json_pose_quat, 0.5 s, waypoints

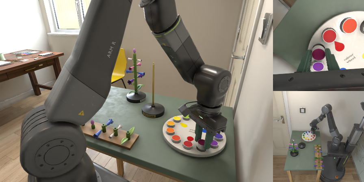R 401 -261 848, 0 0 -100, 58 82 0, 31. Base. Camera -90 -311 1258, 77 48 -43, 51 -86 -3
{"arm": {"position": [0.401, -0.261, 0.848], "rotation": [0.000, -0.302, -0.953, 0.000], "gripper": 0.031}, "base": [0.000, 0.000, 0.000]}

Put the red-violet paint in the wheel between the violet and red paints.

{"arm": {"position": [0.401, -0.262, 0.833], "rotation": [-0.001, -0.302, -0.953, -0.002], "gripper": 0.044}}
